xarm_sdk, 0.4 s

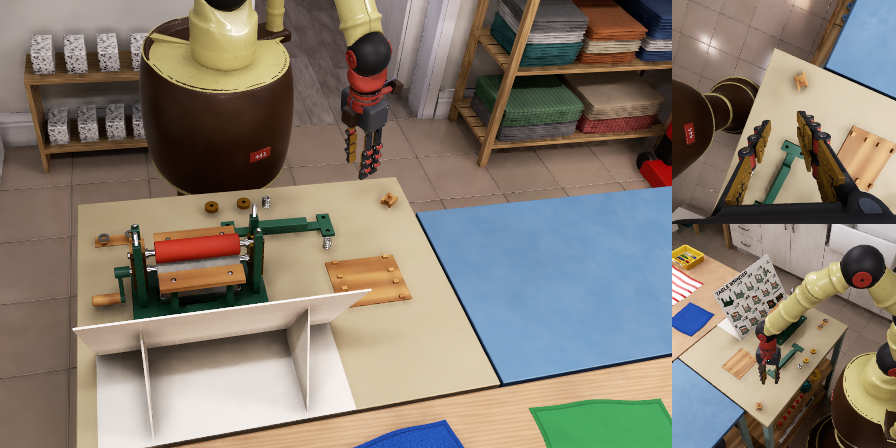R 486 62 130, -5 13 -99, 100 4 -5, 42. Base. Camera 1307 -782 1017, -53 51 -68, 62 78 11
arm.set_servo_cartesian([485.5, 61.6, 130.4, -177.4, -7.7, 91.8])
arm.set_gripper_position(268)
base.move(0.0, 0.0, 0.0)

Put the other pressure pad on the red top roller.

arm.set_servo_cartesian([511.6, 130.2, 73.9, -179.6, -10.1, 106.0])
base.move(-0.1, 0.0, 0.0)
